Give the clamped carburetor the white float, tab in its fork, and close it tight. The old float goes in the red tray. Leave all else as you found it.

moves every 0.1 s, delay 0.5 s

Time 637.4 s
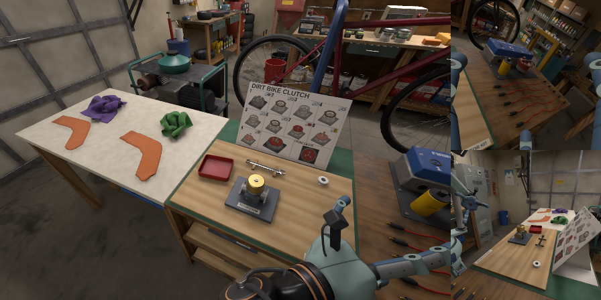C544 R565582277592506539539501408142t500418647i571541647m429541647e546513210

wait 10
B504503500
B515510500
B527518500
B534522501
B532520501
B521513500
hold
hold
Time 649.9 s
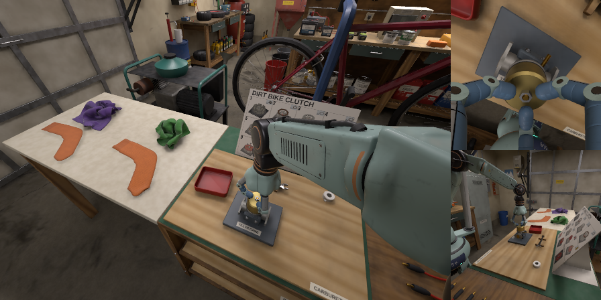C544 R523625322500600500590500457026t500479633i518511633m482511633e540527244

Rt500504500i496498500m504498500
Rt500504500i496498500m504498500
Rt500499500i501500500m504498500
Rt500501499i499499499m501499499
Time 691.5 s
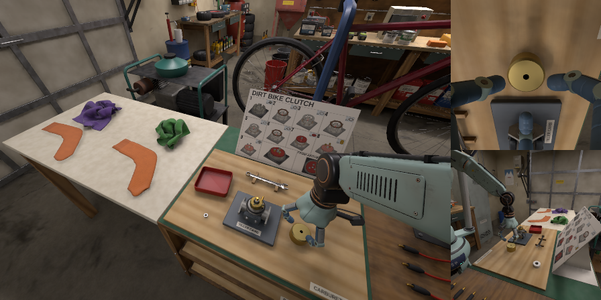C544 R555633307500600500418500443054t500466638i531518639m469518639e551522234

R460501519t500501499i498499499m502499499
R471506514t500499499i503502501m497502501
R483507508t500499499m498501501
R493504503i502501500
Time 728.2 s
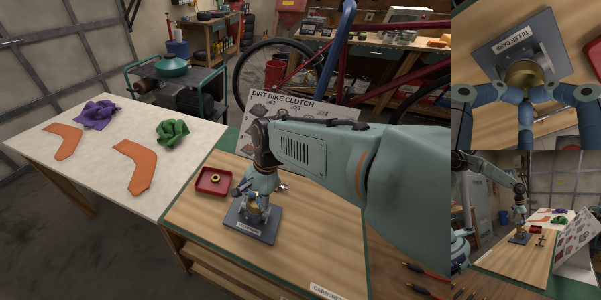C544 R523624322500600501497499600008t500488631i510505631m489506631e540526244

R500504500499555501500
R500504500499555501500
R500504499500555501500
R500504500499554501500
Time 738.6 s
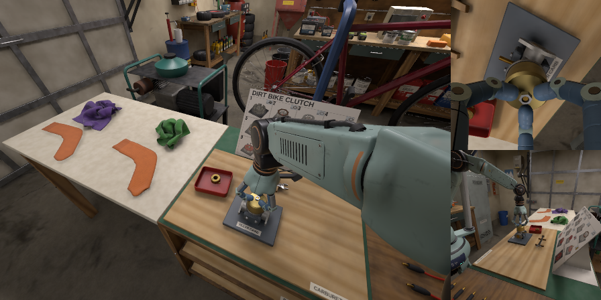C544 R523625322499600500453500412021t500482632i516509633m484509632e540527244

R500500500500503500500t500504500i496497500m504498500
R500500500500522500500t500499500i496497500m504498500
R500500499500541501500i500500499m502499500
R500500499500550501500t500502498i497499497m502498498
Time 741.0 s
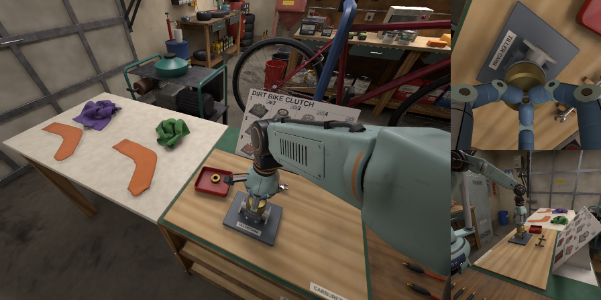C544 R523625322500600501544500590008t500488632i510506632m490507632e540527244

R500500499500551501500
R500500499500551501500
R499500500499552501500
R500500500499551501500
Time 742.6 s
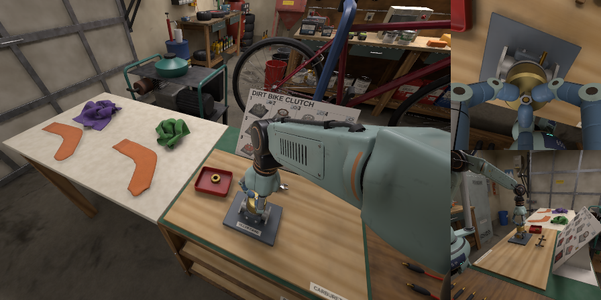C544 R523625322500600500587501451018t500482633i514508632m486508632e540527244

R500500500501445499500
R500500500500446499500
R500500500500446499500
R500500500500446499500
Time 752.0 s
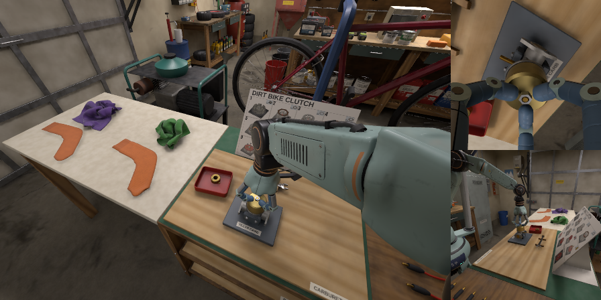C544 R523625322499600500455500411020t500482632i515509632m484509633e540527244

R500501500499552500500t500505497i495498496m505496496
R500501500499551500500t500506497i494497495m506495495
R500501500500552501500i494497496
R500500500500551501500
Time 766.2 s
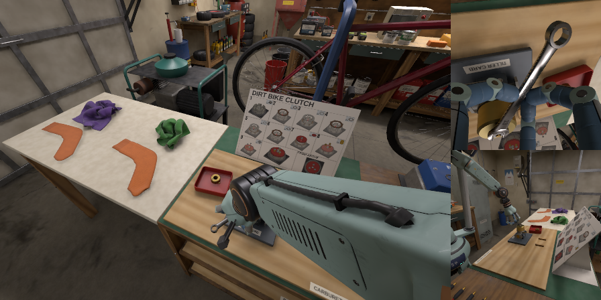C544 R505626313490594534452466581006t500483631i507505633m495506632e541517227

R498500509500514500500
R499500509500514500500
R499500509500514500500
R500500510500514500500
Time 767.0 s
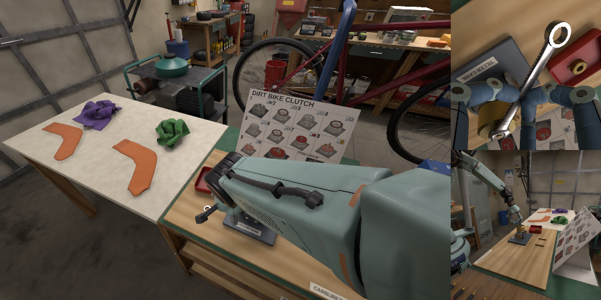C544 R503626320505593535490465593006t500483631i507505633m496506632e535521234

R503500509500514500500
R503501509500514500500
R504501509500514500500
R505500509500514500500
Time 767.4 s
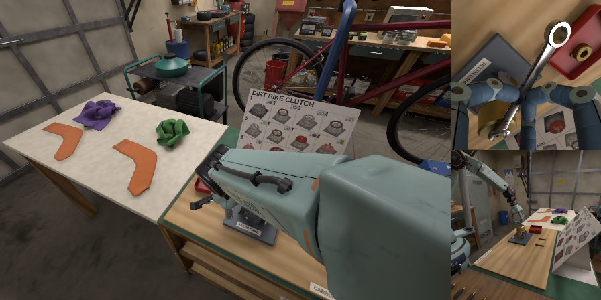C544 R504626325512593534509465593006t500483631i507505633m496506632e532523238

R505500509500513500500
R506500509500514500500
R507500509500514500500
R507501509500513500500
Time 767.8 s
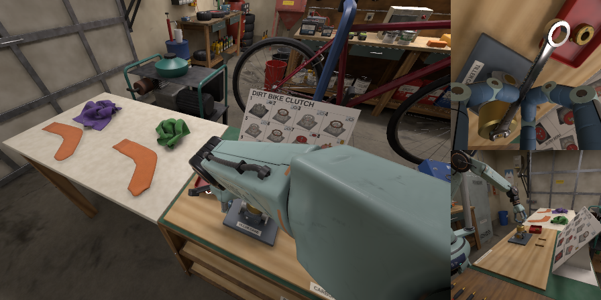C544 R505626328519593531528465589006t500483631i507505633m496506632e530526243

R507501508500512501500
R506501505499508501500
R504500502499503500500
hold
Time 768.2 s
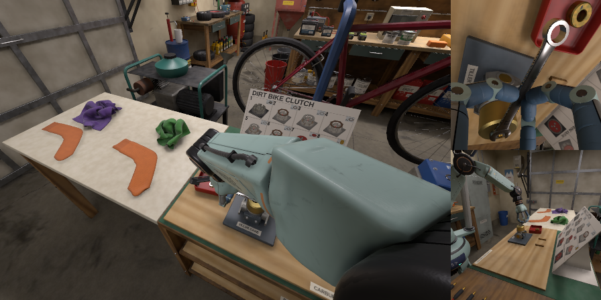C544 R506626332525593526546465581006t500483631i507505633m496506632e528529247

hold
R505501503500505500500
R507501505500510500500
R509501506500511500500
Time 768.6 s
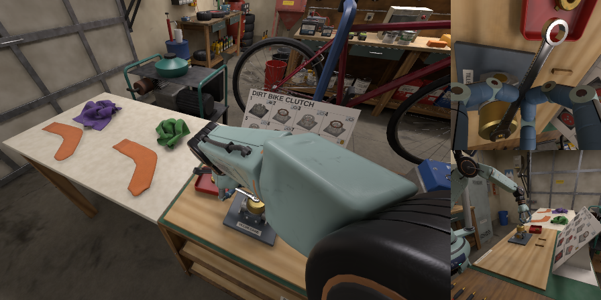C544 R508626335528593522560465572006t500482631i507504632m496505632e527532250

R509500506500511500500
R509501506499512500500
R510501506499512500500
R511501505500512500500
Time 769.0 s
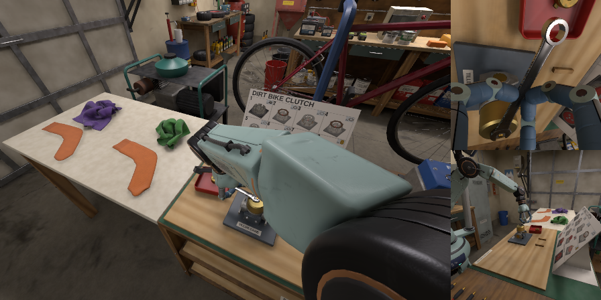C544 R509626335529593521562465570006t500482631i507504632m497505632e526533251

R511501505500512500500
R511501504500512500500
R512501504500512500500
R513501504500512500500
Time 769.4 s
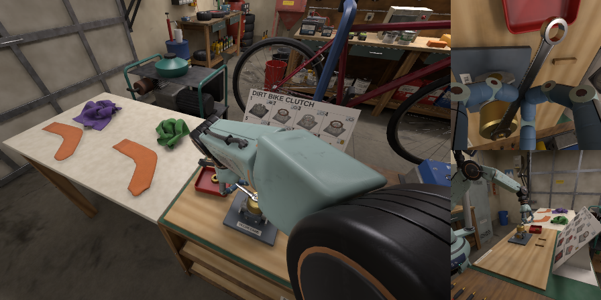C544 R511626337533593515573465558006t500482631i507504632m497505632e525536255

R512501503499511500500
R510501502499507500500
hold
hold
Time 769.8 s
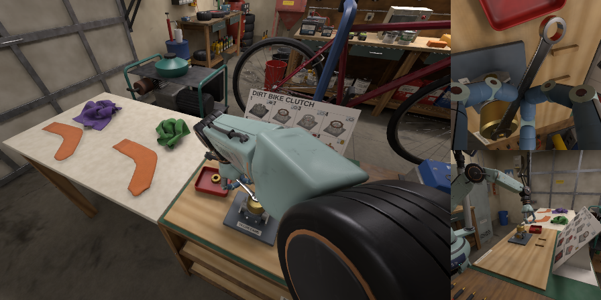C544 R514626339535593509583465544006t500481631i508503632m497504632e525539258

hold
R502501498500496500500t500512495i486493489m510492490
R500501497500492500500t500511496i487494491m508493491
R498501497500490500500t500510496i488494491m507493492
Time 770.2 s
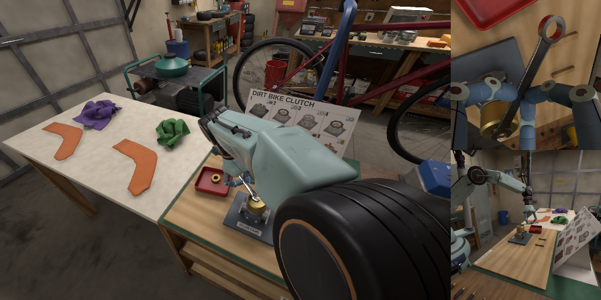C544 R517626340536593504588465531006t500481631i508503632m497504632e525542261

R497500497500490500500t500509496i489495492m507493492
R495499500i490494492m507493493
R494498504499497501500t500507497i491494492m506493493
R493496507i491494493
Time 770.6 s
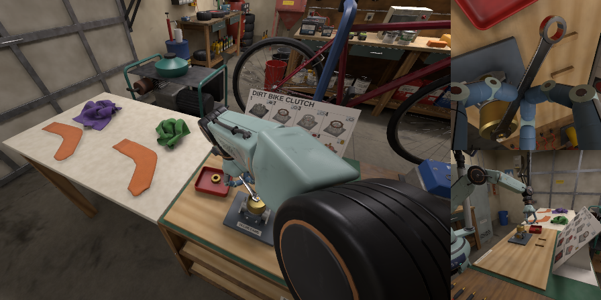C544 R516626340536593505587465534006t500481632i508503632m497505632e525541260

R493494508
R493490507i492494493
R494488506m506493493
R496492504
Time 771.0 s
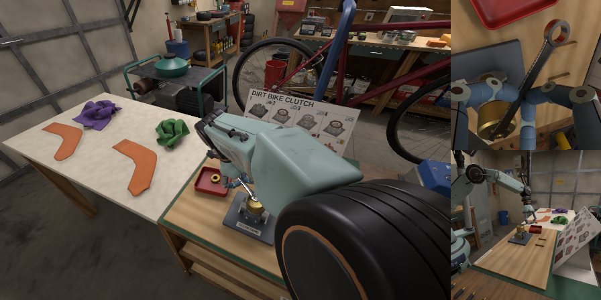C544 R514626340535593509583465542006t500482632i507505633m496506632e525540259

hold
hold
hold
R505491502500498500500
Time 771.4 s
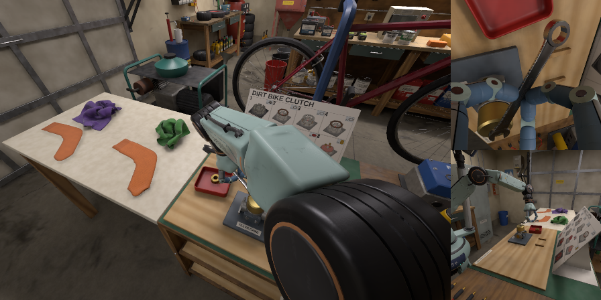C544 R511623343534594508583466543006t500482632i507505633m496506633e523542260

R512483506500496501500
R525477513500491503500
R535478518499487504500
R542488522499485504500
R543503523500484504500
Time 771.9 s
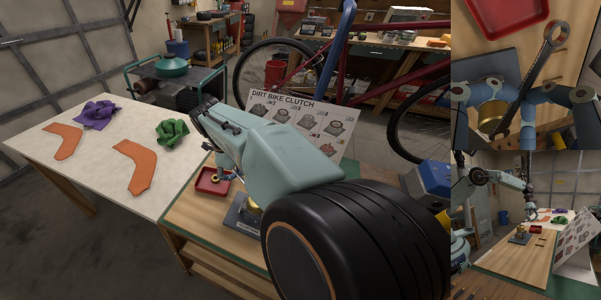C544 R511622344534594508583466544006t500482632i507505633m496506633e522543261

R538522520500484504500
R529538515500484504500
R521549511501483504500
R513551507502483504500
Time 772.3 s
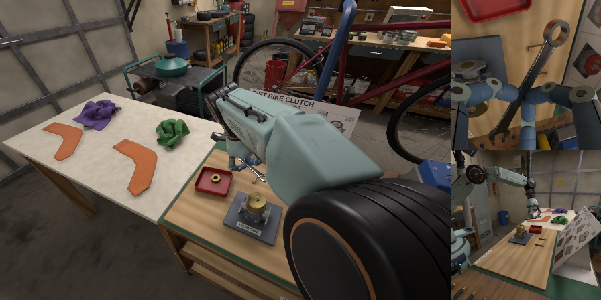C544 R520613349529595511578469554006t500482632i507505633m496506633e528541260

R507547503502485503500
R504542501502488502500
R501531500501493501500
R500521500
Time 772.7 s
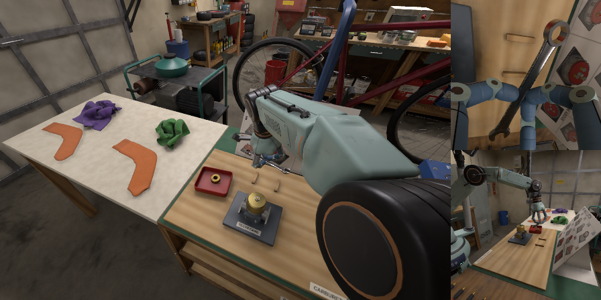C544 R536621358520597516565475571006t500482632i507505633m496506633e537543263

R500513500
R500510499
R500506500
hold
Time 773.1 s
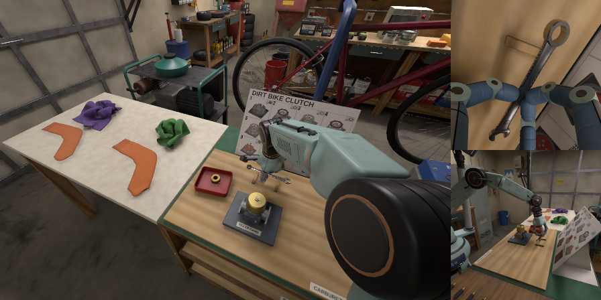C544 R539642360511597522549476584006t500482632i507505633m496506633e541547266

hold
hold
Rt500505498i494496494m504495495
Rt500500499i503501497m495500497
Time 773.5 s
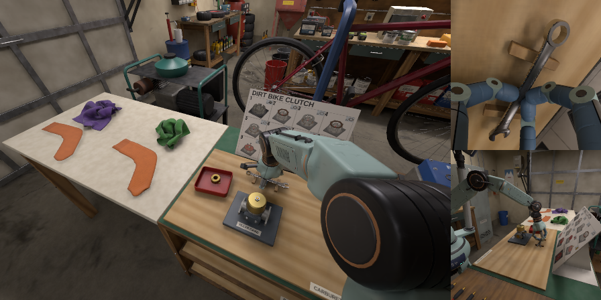C544 R540649360510597522547476585006t500482632i507505633m496506633e542550268

Rt500494501i512506500m486505500
Rt500492501i515507500m483507500
Rt500493501i513507501m485506501
Rm492504501
Rt500499500i503501500m497501500
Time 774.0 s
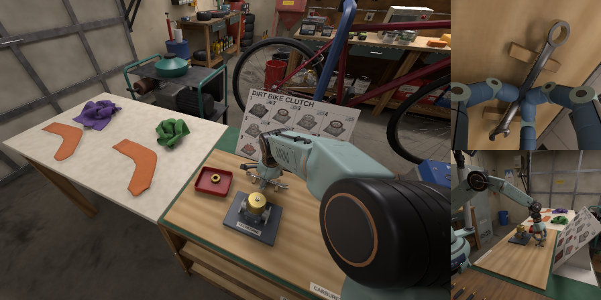C544 R540650360510597522547476585007t500482632i507505633m495506632e541550269

hold
Rm501500500
hold
hold
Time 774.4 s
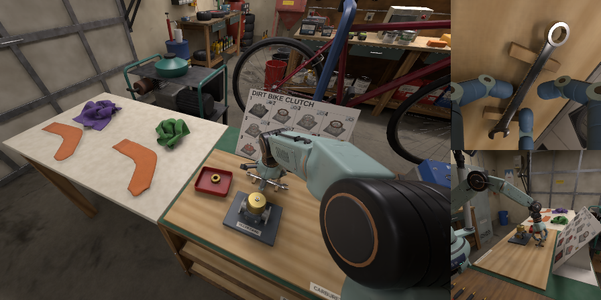C544 R540650360510597522547476585034t500474633i521512632m478512632e541550269

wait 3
R500494500
R500485499
R499474499502500501500t500493503i510506508m489506508
R499465497505499501500t500486511i517510513m483510513
R500459494508499501500t500475513i521513512m479512512
R500452490510499501500
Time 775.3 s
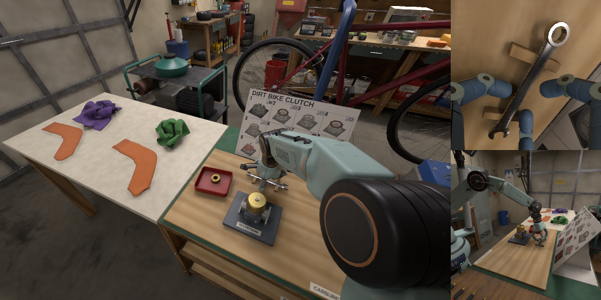C544 R540650360510597522547476585036t500474632i523513632m478513632e541550269

R500451485512500502500m492504502
R500451482513499502500
R500453481512499502500
R499454480512499502500
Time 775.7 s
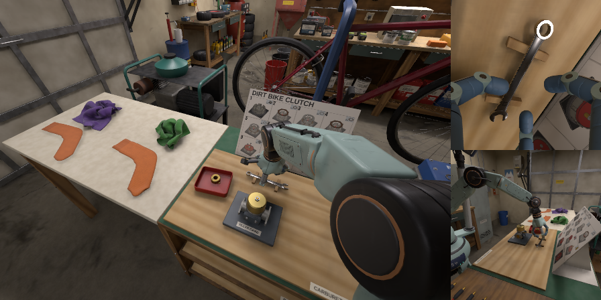C544 R539640359509596526547473584054t500467637i532518640m469518640e542544264

R499455479512499502500
R499458478512499502500
R500466482509500502500
R500478488504500501500
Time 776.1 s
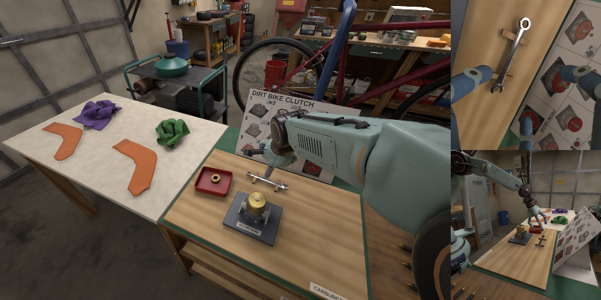C544 R539619354506590543547460579089t500447646i545527647m455526647e544529248

R500488494
R500495498500500500500
hold
hold
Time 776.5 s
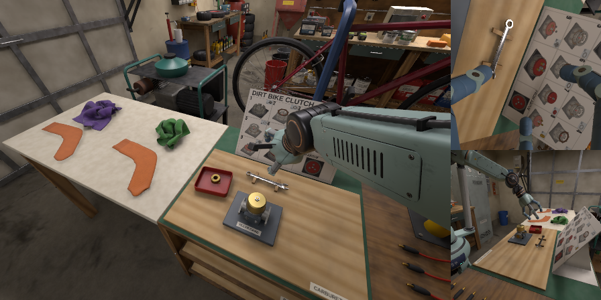C544 R539599346503581559547447571089t500447646i546527647m454526647e546518228

R499501500
hold
hold
hold
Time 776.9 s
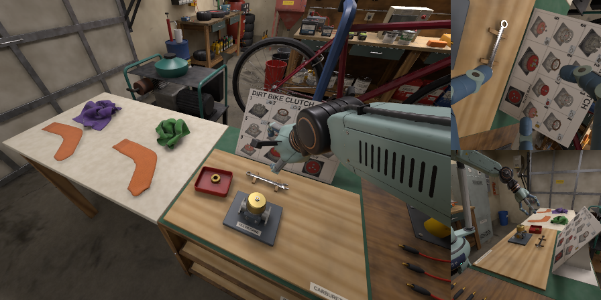C544 R539593342502579562548445568089t500447646i546527647m454526647e547516221

hold
hold
hold
hold
hold
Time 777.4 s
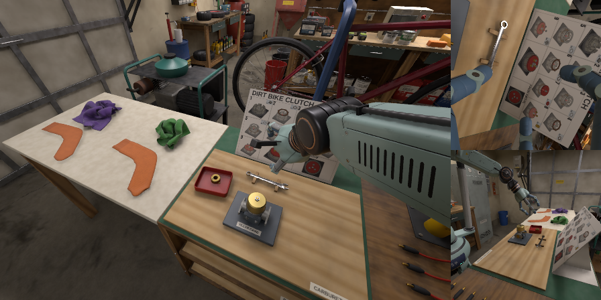C544 R539593342502579562548445568089t500447646i546527647m454526647e547516222

hold
hold
hold
hold
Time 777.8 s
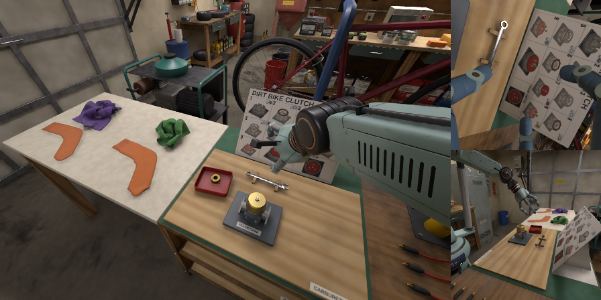C544 R539593342502579562548445568089t500447646i546527647m454526647e547516222

hold
hold
hold
hold
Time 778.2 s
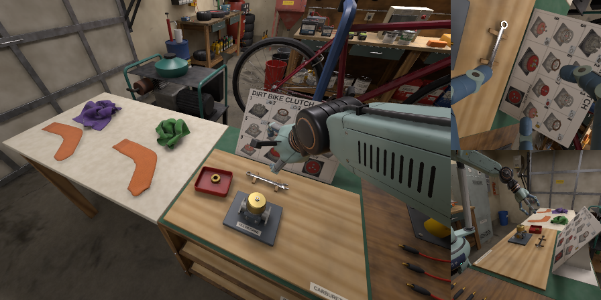C544 R539593342502579562548445568089t500447646i546527647m454526647e547516222

done
